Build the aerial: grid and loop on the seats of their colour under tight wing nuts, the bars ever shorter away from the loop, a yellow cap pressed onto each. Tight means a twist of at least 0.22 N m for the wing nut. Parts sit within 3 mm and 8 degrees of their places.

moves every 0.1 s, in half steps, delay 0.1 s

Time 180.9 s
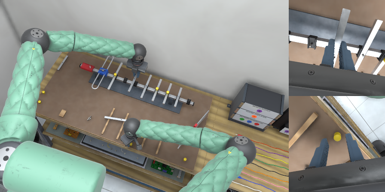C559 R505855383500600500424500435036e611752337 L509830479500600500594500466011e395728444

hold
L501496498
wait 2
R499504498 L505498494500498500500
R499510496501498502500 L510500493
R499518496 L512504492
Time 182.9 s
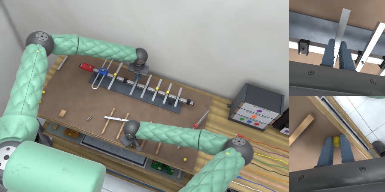C559 R504861383500600500425500434015e610756337 L511838478500600500594500467011e398733444

hold
hold
hold
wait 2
L499496496
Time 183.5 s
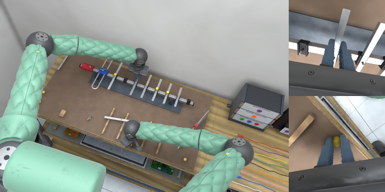C559 R505861383500600500425500434015e610756337 L511838478500600500594500467011e398733444

L497496497
Le519504501
hold
hold
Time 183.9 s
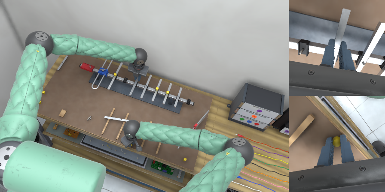C559 R505861383499600500425500434015e610755337 L511838478500600500594500467011e398732444

R501498496
R501490498 L499498496500500500513
R502482499
R511466507500502500500
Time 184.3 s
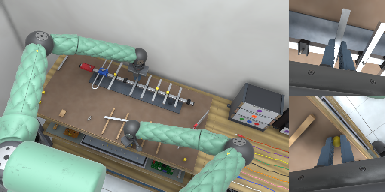C559 R505860383499600500425500434015e611755337 L511838478500600500594499467012e398732444

R525450520
R540440536500502500500 L501496498
R555436551500504500500
R565440558500506500500e523454485 L501490498
